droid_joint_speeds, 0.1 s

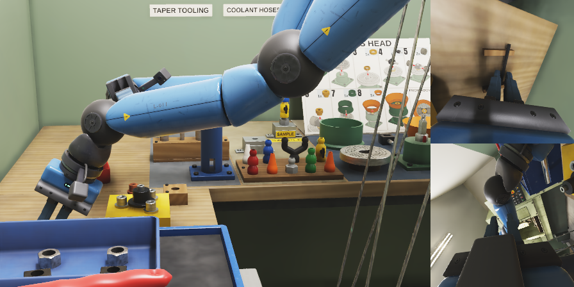R joints 17 17 70 95 -107 19, 517 -128 222, 0 100 10, -35 9 -93, 22. L joints -28 37 40 -12 -49 -65, 673 -60 23, 49 -8 -87, 86 -14 50, 13. Torso joints 777. Base. Camera 576 906 438, -19 -94 -27, -98 20 0

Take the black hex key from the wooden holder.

[0.00, 0.00, -0.01, 0.00, 0.00, 0.00, 0.77, 0.00, 0.04, -0.09, -0.01, 0.05, 0.02, 0.87, 0.000, 0.000, 0.000, 0.00]
